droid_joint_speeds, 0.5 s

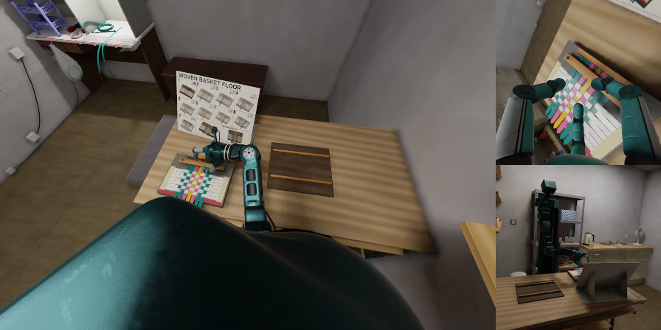R joints -48 17 90 77 -75 103, 249 479 125, -27 62 -73, 45 -59 -67, 48, tips 0 -33 153, 28 16 153, -28 16 152. Torso joints 705. Base. Head 44 58. Camera 79 48 766, 38 37 -85, 70 -71 0

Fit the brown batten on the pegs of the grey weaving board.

[0.07, -0.05, 0.27, -0.02, -0.11, 0.21, 0.54, 0.000, -0.016, 0.000, 0.014, 0.009, 0.000, -0.014, 0.009, 0.000, 0.000, 0.000, 0.000, 0.000, 0.00, 0.00]
